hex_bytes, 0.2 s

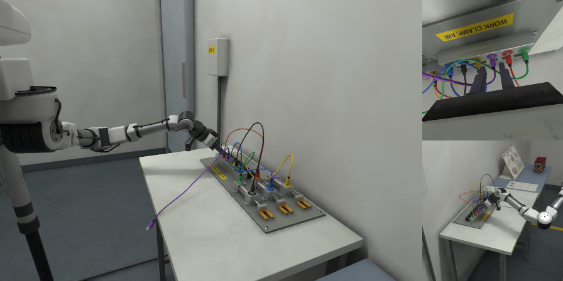R 54 394 981, 67 70 27, -38 1 92, 28. Base. Camera 1335, 0 33 94, 100 -1 0

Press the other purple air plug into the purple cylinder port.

7D8800646800800800BDD800800800
